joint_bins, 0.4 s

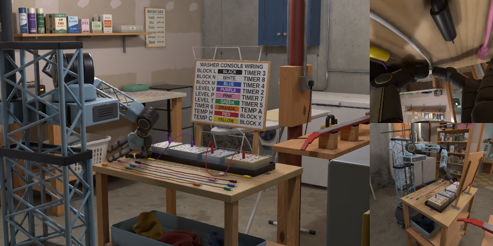R joints -55 89 -57 120 -43 -89 -36, 648 186 9, 32 56 -76, -78 61 12, 5, tips 0 -17 157, 30 121 160, 0 11 159, -30 115 164. Torso joints 676. Base. Camera -1436 -1426 607, 83 53 -16, 53 -85 -1

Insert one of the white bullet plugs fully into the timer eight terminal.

126 123 120 134 121 123 130 0 128 131 127 128 126 129 128 125 126 128 126 130 131 128 128 128
